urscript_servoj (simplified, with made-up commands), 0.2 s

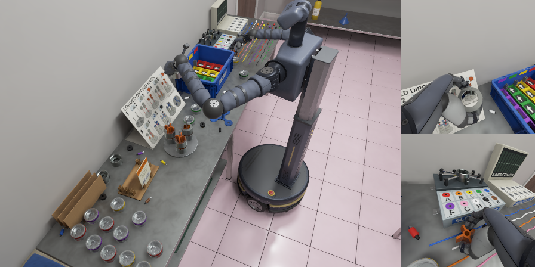R joints 41 57 -51 78 50 -40 61, 643 -410 34, 20 34 -92, 87 -50 0, 37, tips 15 21 124, 24 73 125, 6 73 125, -10 40 66, -22 39 60. L joints 78 73 -64 101 86 -60 49, 581 329 310, 9 -49 -87, -98 -20 1, 56, tips 16 -12 125, 24 -83 125, 6 -83 125, -10 -43 56, -22 -42 51. Torso joints 723. Base. Camera -387 1343 1305, 42 -53 -74, -80 -59 -4
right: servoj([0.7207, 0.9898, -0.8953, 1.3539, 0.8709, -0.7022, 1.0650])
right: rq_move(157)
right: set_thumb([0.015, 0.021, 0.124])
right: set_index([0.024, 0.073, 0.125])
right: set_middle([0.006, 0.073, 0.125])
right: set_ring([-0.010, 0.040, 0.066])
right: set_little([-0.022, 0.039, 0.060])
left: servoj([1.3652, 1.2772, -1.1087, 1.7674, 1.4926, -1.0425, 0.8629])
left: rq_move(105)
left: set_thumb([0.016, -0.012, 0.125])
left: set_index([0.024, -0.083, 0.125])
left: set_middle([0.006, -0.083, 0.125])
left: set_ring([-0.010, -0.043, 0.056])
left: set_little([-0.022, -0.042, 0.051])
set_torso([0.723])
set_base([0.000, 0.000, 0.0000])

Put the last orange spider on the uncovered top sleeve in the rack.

right: servoj([0.7211, 0.9904, -0.8948, 1.3552, 0.8702, -0.7030, 1.0659])
right: rq_move(205)
right: set_thumb([0.015, 0.032, 0.124])
right: set_index([0.024, 0.061, 0.125])
right: set_middle([0.006, 0.061, 0.125])
right: set_ring([-0.010, 0.040, 0.067])
right: set_little([-0.021, 0.039, 0.060])
left: servoj([1.3671, 1.2780, -1.1073, 1.7688, 1.4934, -1.0447, 0.8635])
left: rq_move(144)
left: set_thumb([0.019, -0.044, 0.117])
left: set_index([0.022, -0.065, 0.123])
left: set_middle([0.006, -0.067, 0.122])
left: set_little([-0.021, -0.042, 0.051])
set_base([0.000, 0.000, 0.0005])
